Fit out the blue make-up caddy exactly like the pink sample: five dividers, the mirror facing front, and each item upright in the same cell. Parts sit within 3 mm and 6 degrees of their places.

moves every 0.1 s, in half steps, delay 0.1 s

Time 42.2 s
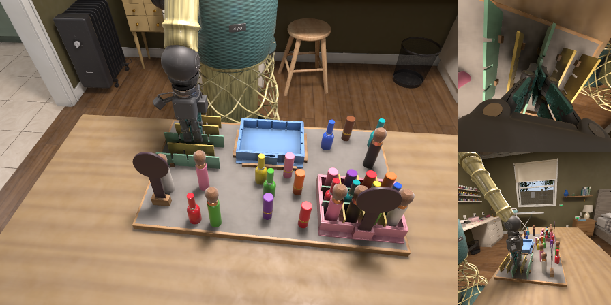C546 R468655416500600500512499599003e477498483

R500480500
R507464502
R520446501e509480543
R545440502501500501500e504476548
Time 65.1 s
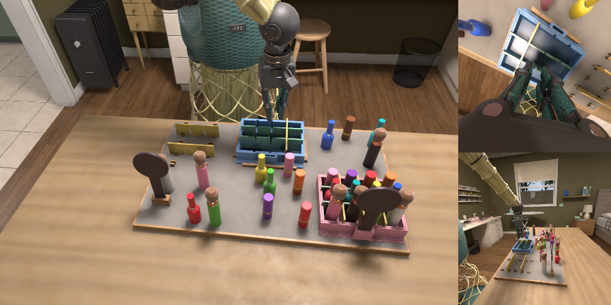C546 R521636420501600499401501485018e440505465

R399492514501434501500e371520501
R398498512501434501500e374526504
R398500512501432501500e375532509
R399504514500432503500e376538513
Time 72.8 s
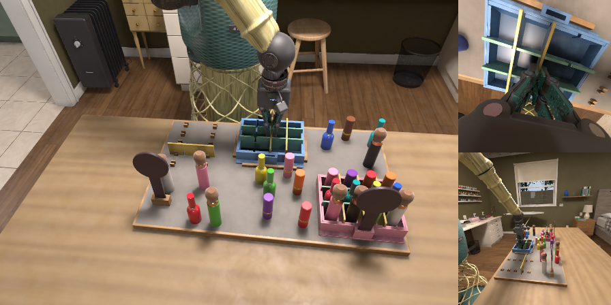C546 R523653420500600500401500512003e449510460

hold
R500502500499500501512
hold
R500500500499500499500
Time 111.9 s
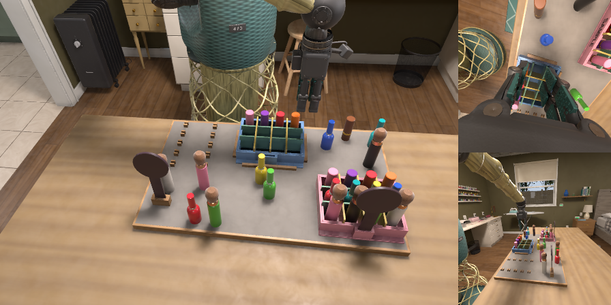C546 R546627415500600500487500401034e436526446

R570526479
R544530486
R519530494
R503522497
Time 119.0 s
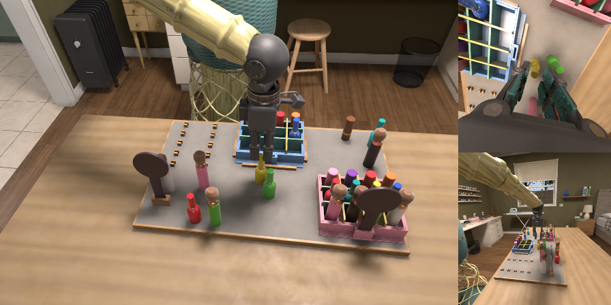C546 R513636382500600500487500401027e416538441

R500528500e500514492
R501518501
hold
hold
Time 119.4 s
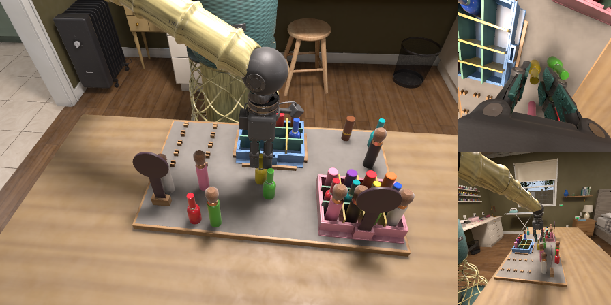C546 R513642382500600500488500401027e416541439

R500500500
hold
R500500500500500500482
hold
hold
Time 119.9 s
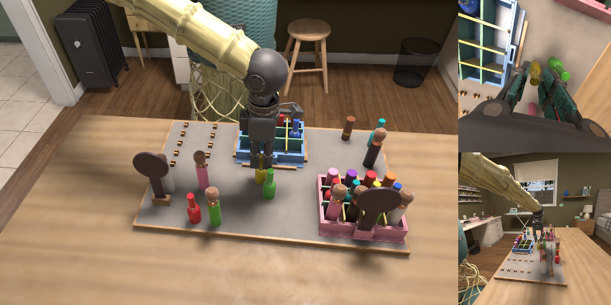C546 R513642382500600500488500401015e416541439

hold
R500498500
R501488501
R501472504
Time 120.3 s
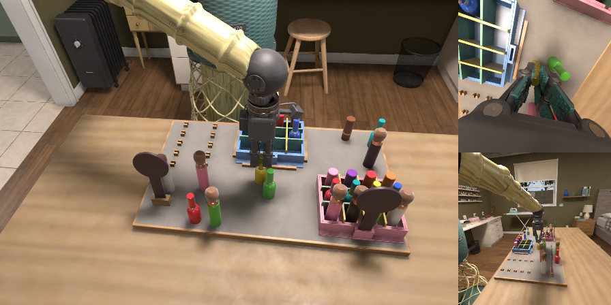C546 R513641382500600500488500401011e416541439

R506450516
R514436530e496468520
R527436556e500462524
R538448580e507458526
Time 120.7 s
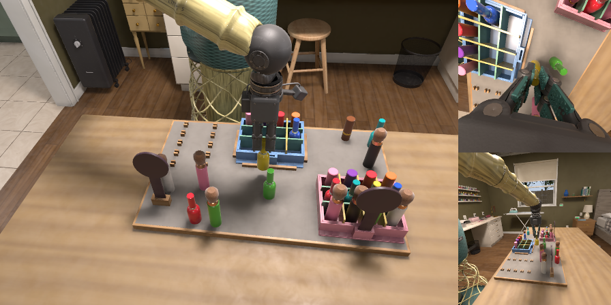C546 R516629389500600500488500401011e415534444

R544466595e514458525
R544480595e519464521
R536496581e521476514
R527508559e517486506
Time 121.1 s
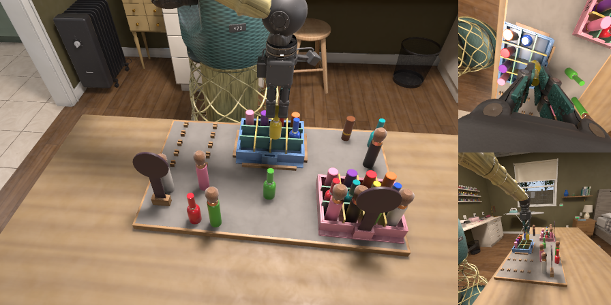C546 R524624407500600499488499401011e418527448

R515516535e513498499
R507518513e507504496
R503512503e503506494
R500504500
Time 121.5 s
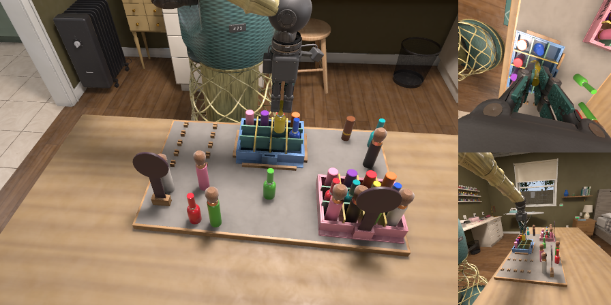C546 R527628414500600500488500401011e421525448

R500500500
R500500500500502500500
hold
hold
R501512501
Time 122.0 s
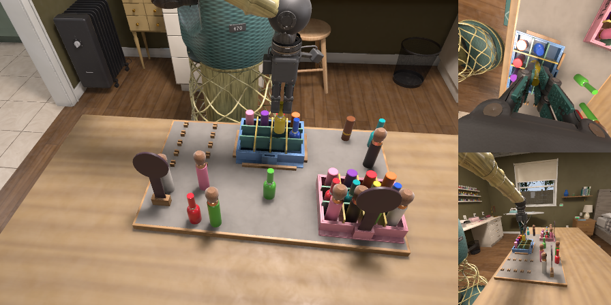C546 R527628414500600500487500401011e421525448

R501528501
R500546500
R500556500e505524482
R500546500
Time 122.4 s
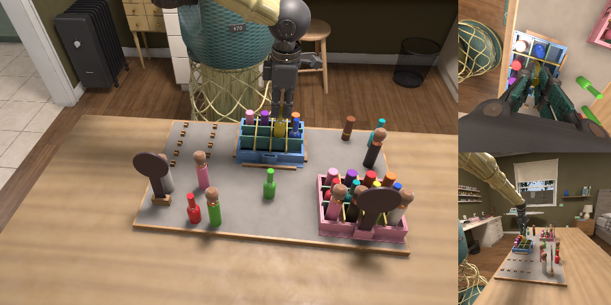C546 R527634414500600500487500401011e422527447

R500528500
R500512503
hold
hold
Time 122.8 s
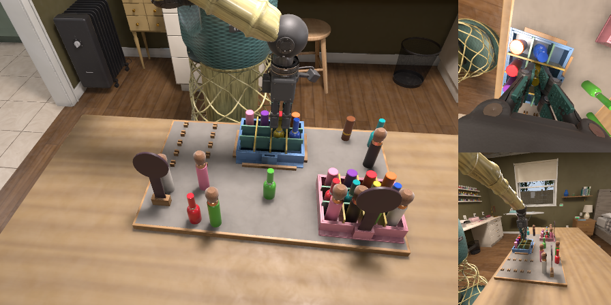C546 R527641414500600499487499401011e423530444

hold
R500502500500500500516
hold
hold
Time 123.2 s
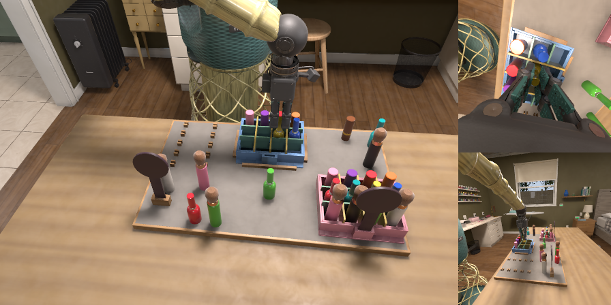C546 R527641414500600499487500401027e423530444

hold
R500490500
R501478499
R507462499
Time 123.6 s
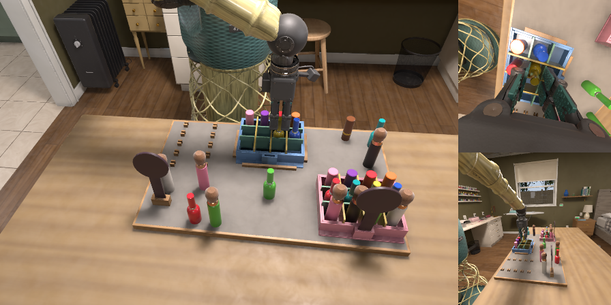C546 R527640414500600500487500401027e423530444

R518446499
R545442499e527488505
R584454497e563496494
R609472495e594502490
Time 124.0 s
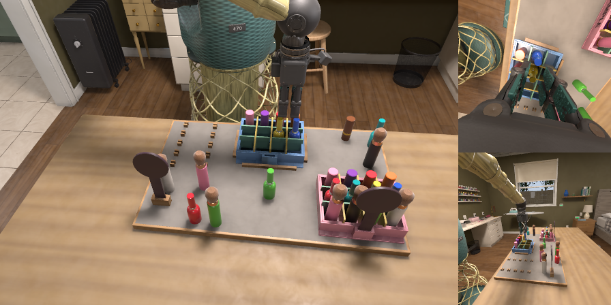C546 R537627413500600500487500401027e430526446

R622484494e609508489
R625492494e612518489
R623500493e614524491
R625506494e615530495
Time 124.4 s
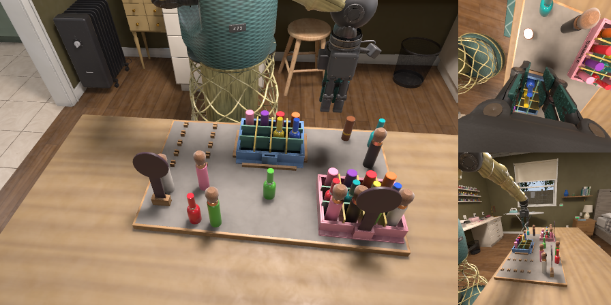C546 R564625412500600500487500401027e455530444

R625512494e615536498
R612518495e606538500
R592528497e588540501
R562534497
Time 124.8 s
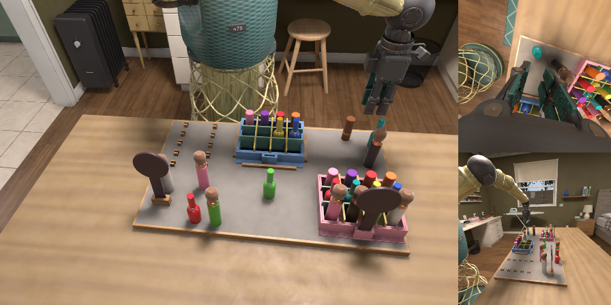C546 R588629411499600500487500401027e478538444

R528534498
R504524499
hold
R499502499500500500500
